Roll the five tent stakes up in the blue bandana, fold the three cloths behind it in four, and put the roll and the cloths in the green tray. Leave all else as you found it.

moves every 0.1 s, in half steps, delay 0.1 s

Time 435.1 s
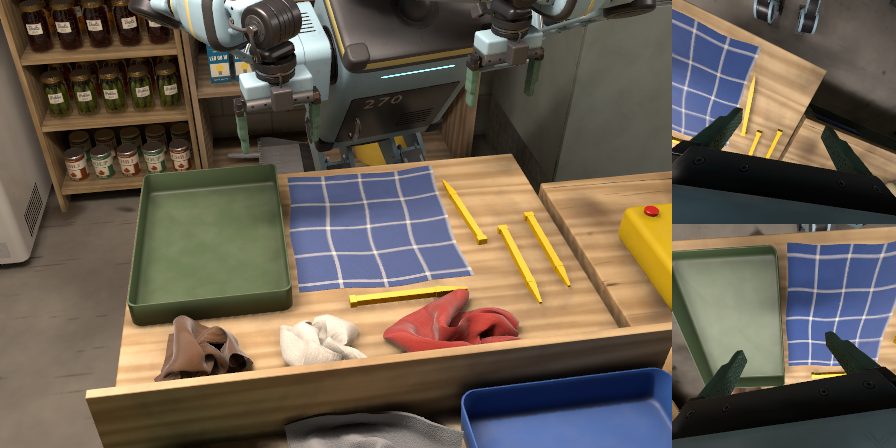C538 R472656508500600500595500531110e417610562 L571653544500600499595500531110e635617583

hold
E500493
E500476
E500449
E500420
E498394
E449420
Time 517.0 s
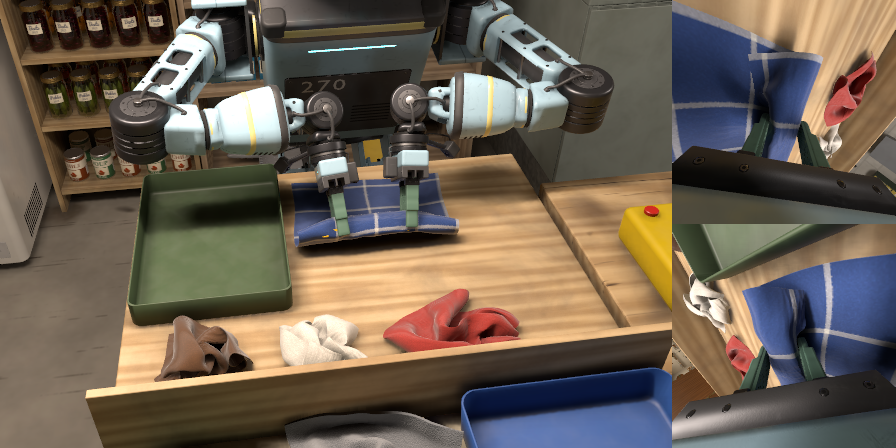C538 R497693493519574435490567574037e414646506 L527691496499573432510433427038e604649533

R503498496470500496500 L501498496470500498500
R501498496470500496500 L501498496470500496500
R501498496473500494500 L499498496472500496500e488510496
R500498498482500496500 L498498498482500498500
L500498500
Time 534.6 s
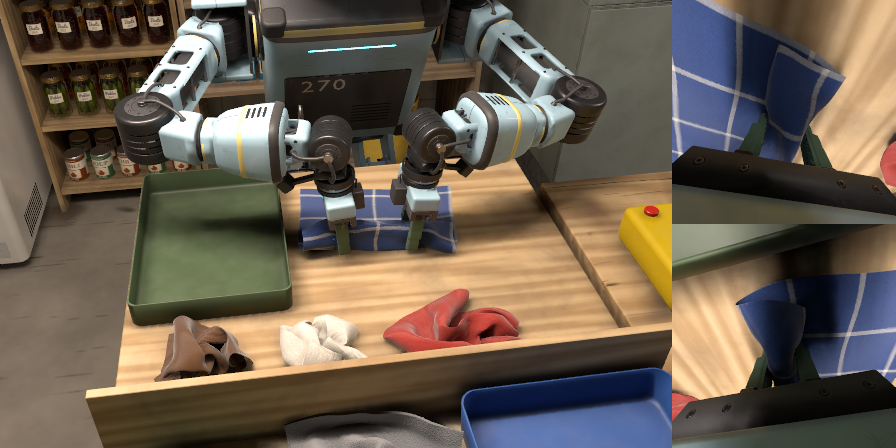C538 R498701494510599501485500599027e416644506 L527699496490599498514499401041e601653532

L500500502502500500496
R500500500498504500490 L500500502502500500504
hold
R500500498500502500500 L500502500500500500504
L500502502
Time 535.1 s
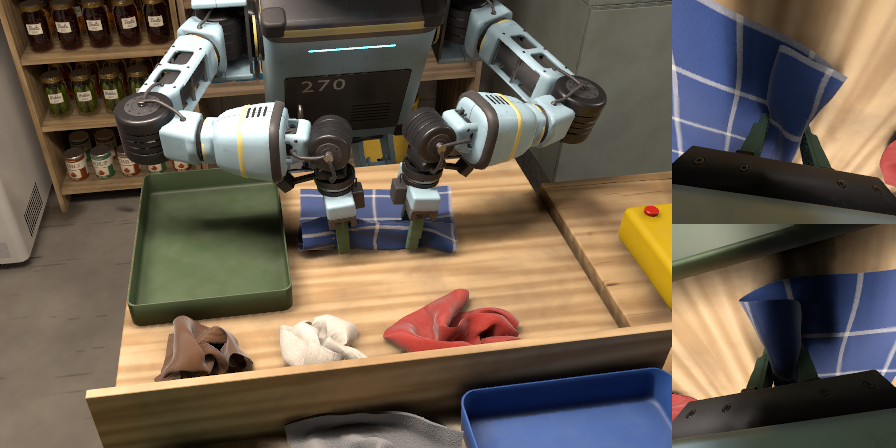C538 R498701495510600502486500599026e416645506 L527698496490599498514499401040e601653532

R501500490498502500506 L500502502502500500490
hold
L501504496
R500500500
hold
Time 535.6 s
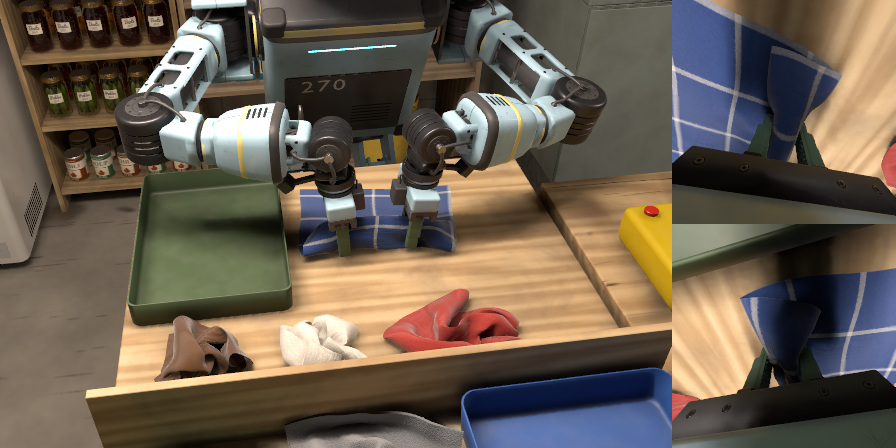C538 R498701493510600501487500599032e417644505 L527699496490599499514500401030e601653532

hold
hold
hold
hold
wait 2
R500500500500500500490 L500500500500500500490
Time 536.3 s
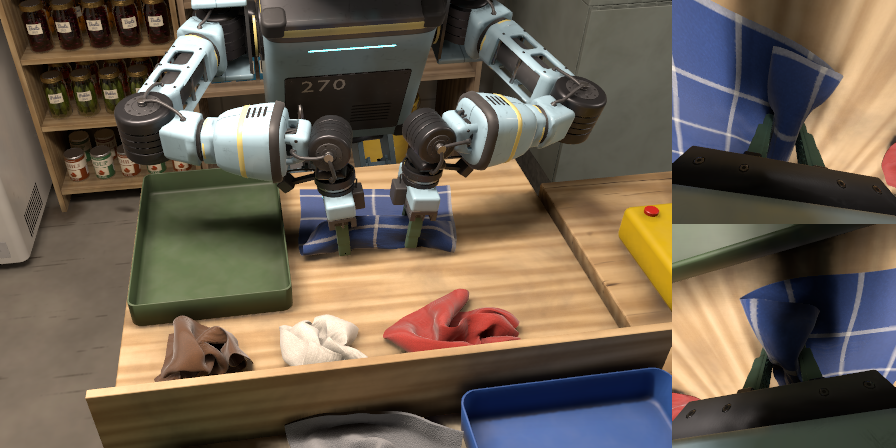C538 R498700494510600501487500599032e416644505 L527699496490599498514500401030e601653532

R500500500500500500490 L500500500500500500490
R500500500500500500490 L500500500500500500490
R500500498500500500490 L500500502500500500490
R501500494500500500490 L500500500498500500490
R501502490
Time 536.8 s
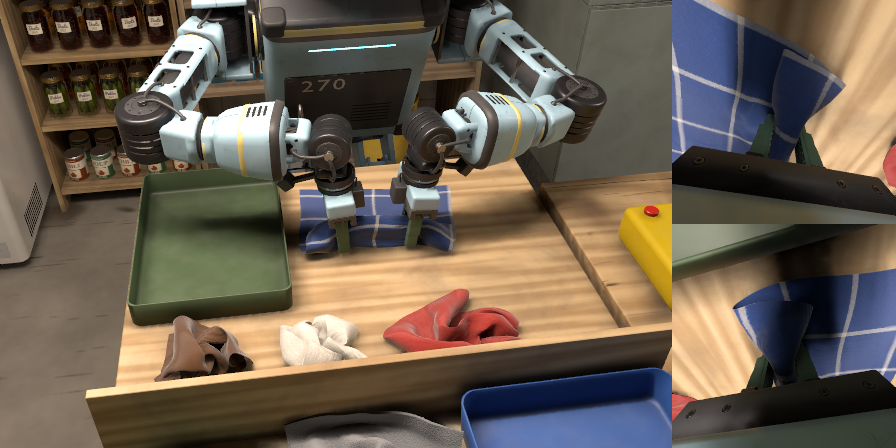C538 R497700495510600501486500599026e416644506 L527698497490599499514500401027e601653532

L502504488500500500500
L502504486
hold
hold
R500504488
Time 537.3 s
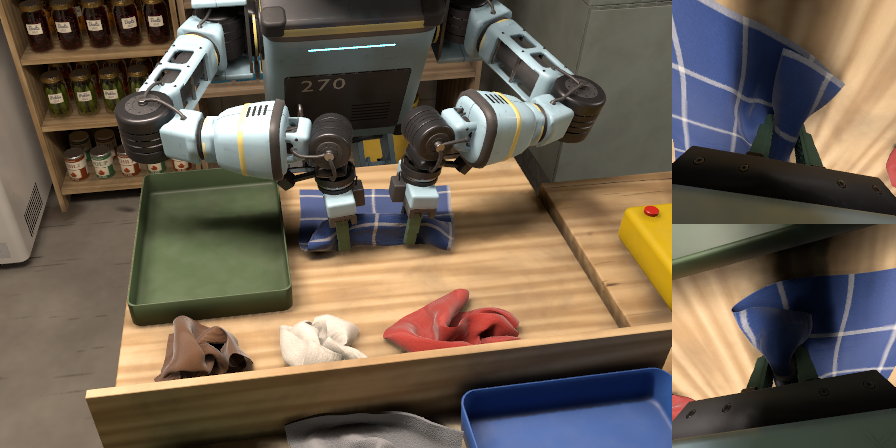C538 R498700495510599502486500599026e417645506 L527698498490599499514500401027e601653532

R499504496500502500500
hold
hold
R499502494486500500500 L503504496486500498500
R499498492472500498500 L503500494470500496500
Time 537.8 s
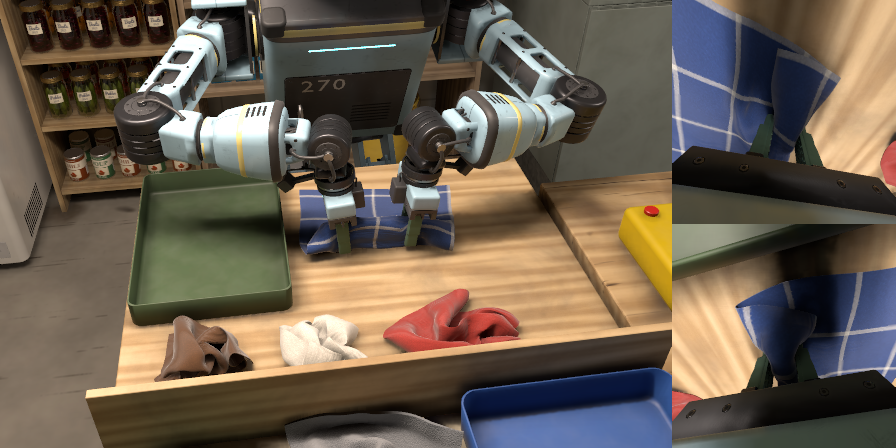C538 R498700494511599500486502599026e416644506 L527698497490599498514499401027e602653532

R499496490466502495500 L503498492465502493500
R500496488464502495500e488488502 L503498490465502493500
R500494488464502495500 L503496490464500495500
R499492490464502495500 L503494492464500495500e511492506
R499490492466500495500 L503494494464500495500
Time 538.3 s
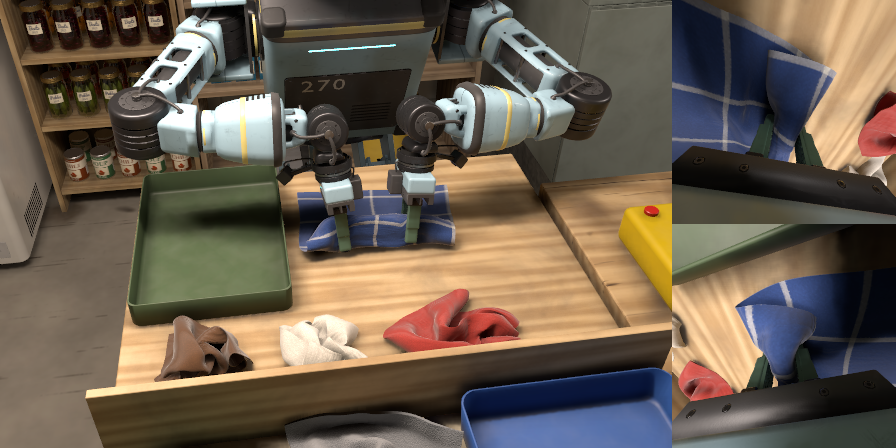C538 R498699493514595472487530594026e414642506 L527697495494595469513470405027e604652533

R499488490466500495500 L501494492464500495500
R500492488464502495500 L501496492464500495490
R501492490464502495500 L503496494464500495490
R501492490462500495500 L503496496466500495490
R499492490462500495500 L501498496466498495500
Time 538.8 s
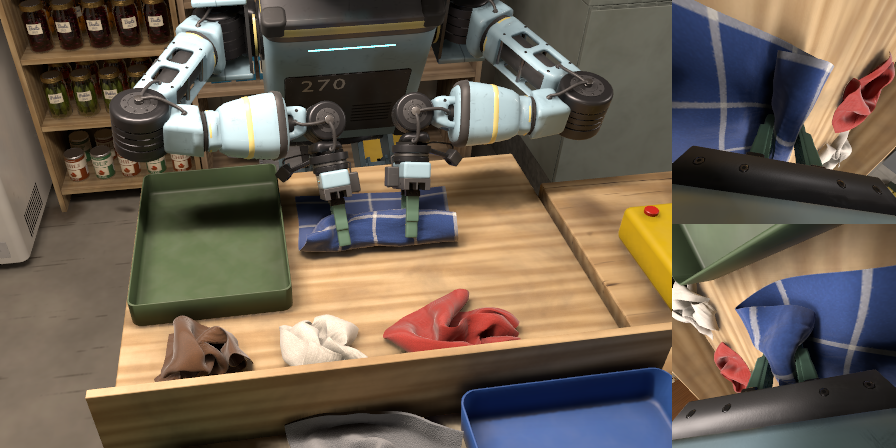C538 R498697492518579441489561579026e414644506 L527695494498578438510438422026e605653534

R499492490464500495500 L501498494464498495500
R501492492464500495500 L503498496464500495500
R501492494464500495500e516514498 L503498496466500495500e494512499
R501490494466500495500e516512498 L503496496468498498500
R501492494478500497500e510504497 L500496498480498499500
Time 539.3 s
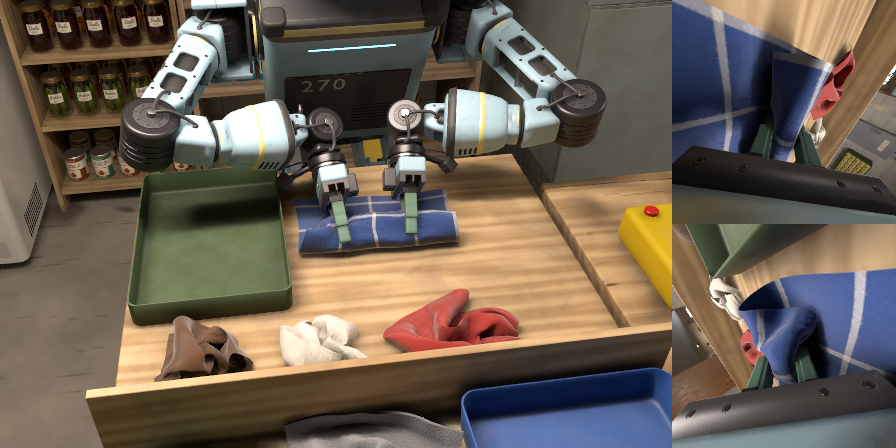C538 R498696490521555419492583555026e417649506 L528694493501555416507416446026e603657534

Re502504500 L500498500492500499500
hold
hold
hold
hold
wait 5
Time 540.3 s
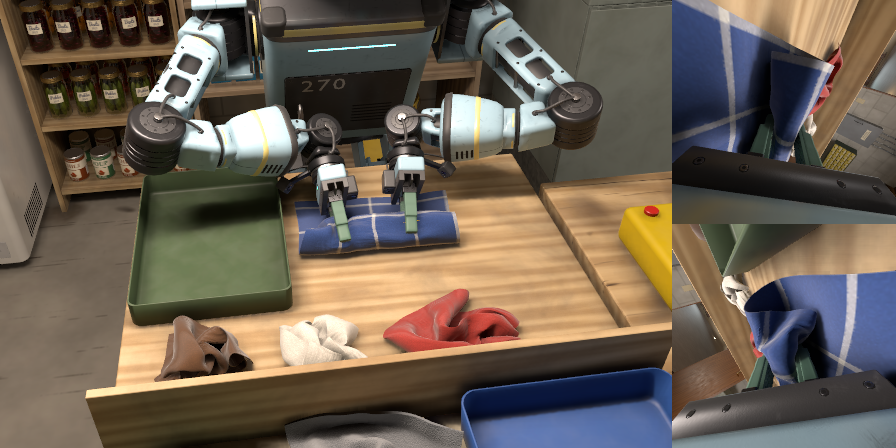C538 R498696490522550416493586550026e418650506 L528694492501549413507413451026e603657534

hold
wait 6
L500496502500500500508
L499494504500500500516
L499490508
R500500502500500500500 L498490512
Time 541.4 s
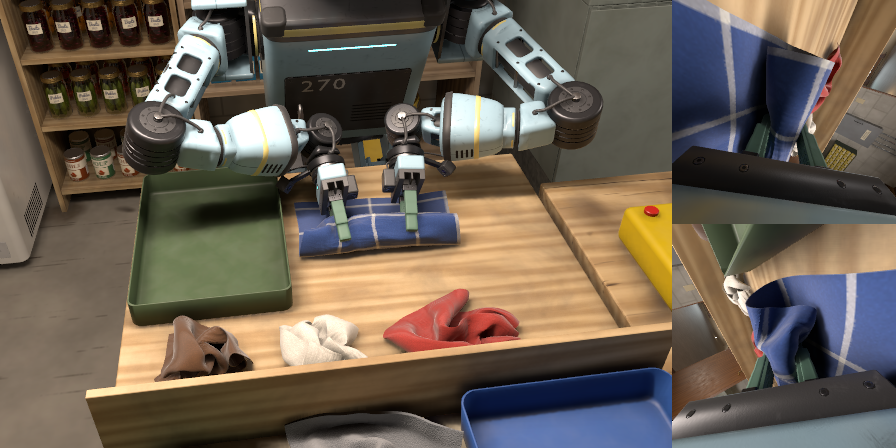C538 R498696489522550416493587549025e418649506 L528693493501550413507413451041e603657534

R500500502 L498486518504500501500
L498482526510500501540
L496480530518500502540
L496482528528498504528
L497482522534500505500
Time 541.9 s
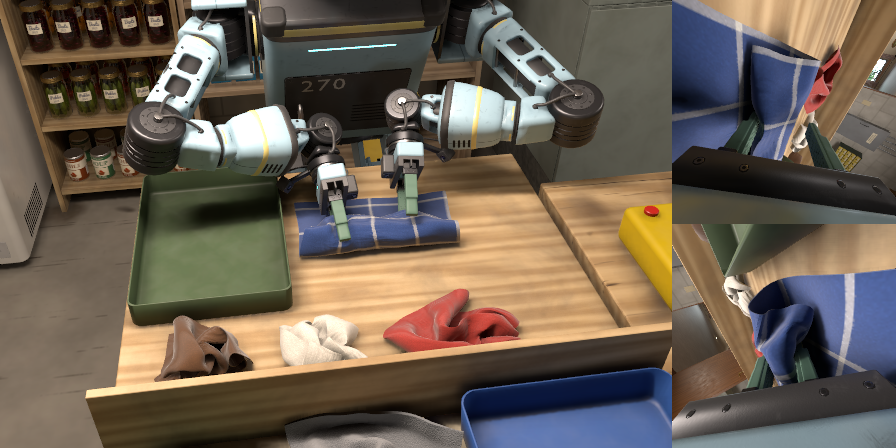C538 R498696490522550416494587550025e418650506 L527689498501556417508417444070e603656533

L500482514534500505500
L501484508532500504500e506476499
L500486502534500505500e504478499
L500488498534500503500e504482499
L501492496534500505500e502484498
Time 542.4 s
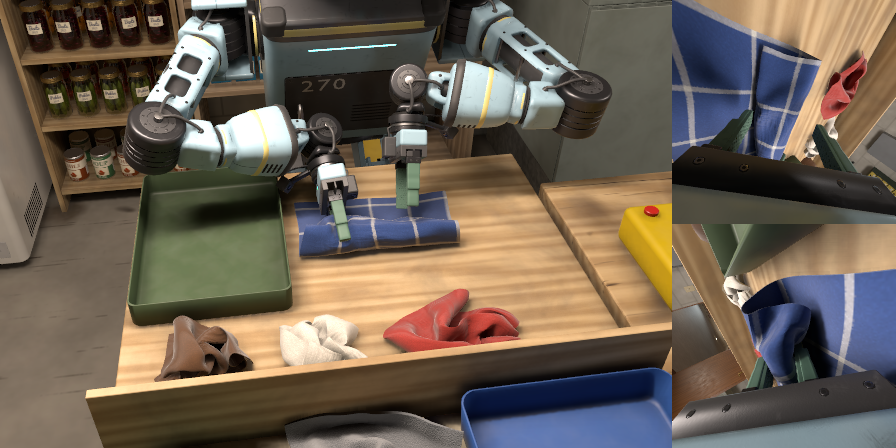C538 R498696490522550416494587550025e418650506 L527684502498581441511441420084e604650533

L501494492532500504500
L501496490532500504500
L501498490534500505500
L501500490534500505500
L501502490532500504500
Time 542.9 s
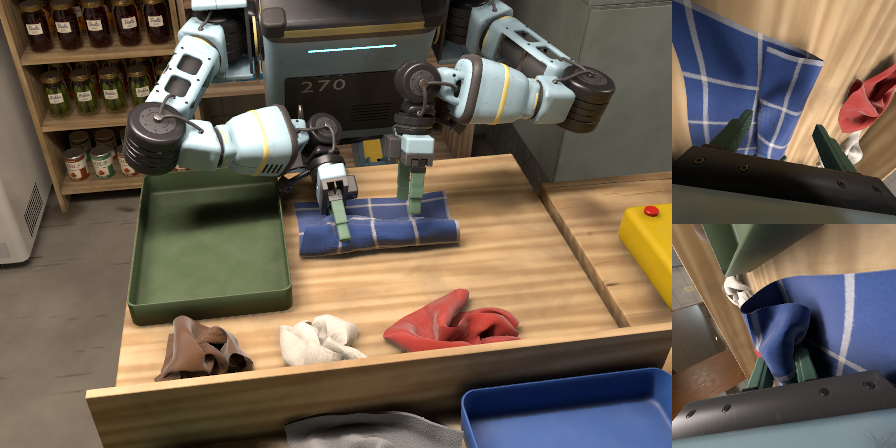C538 R498696490522550416494587550025e418650506 L527683500495594466513467407084e604648532

L501504492532500504500
L499506492534500505500
L501508490532500504500
L501504494518500502500
hold
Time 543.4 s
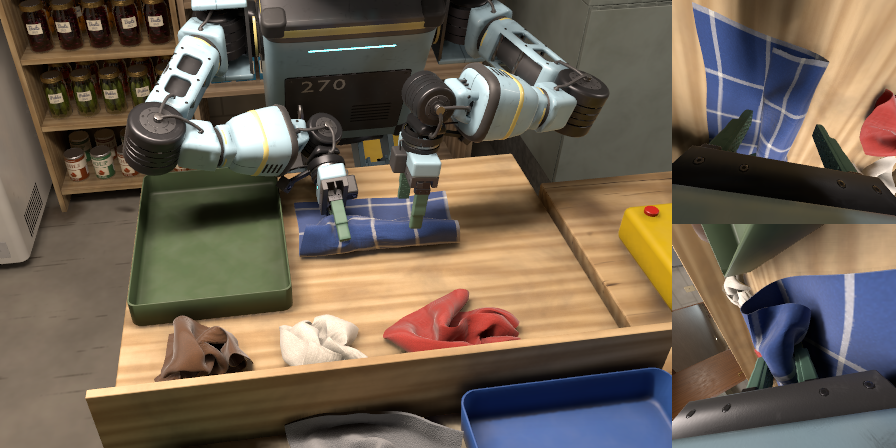C538 R498696489522550416494587550025e418650506 L527684497490599498514499401084e600649530

L500500500500500500500
hold
hold
hold
L500502502500500500503
